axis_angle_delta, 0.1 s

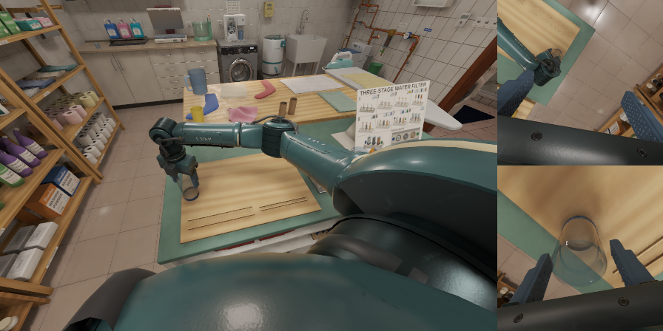R 534 -75 94, 0 0 -100, -79 -61 0, 72. L 416 28 569, 0 0 -100, 0 100 0, 110. Base. Head -34 46. Camera 96 -46 564, 57 -39 -72, -57 -82 0

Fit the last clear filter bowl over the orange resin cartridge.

right position: 0.0 0.0 0.0; gripper: 4.7
base: 0.0 0.0 0.0
head: 0.2 -0.2
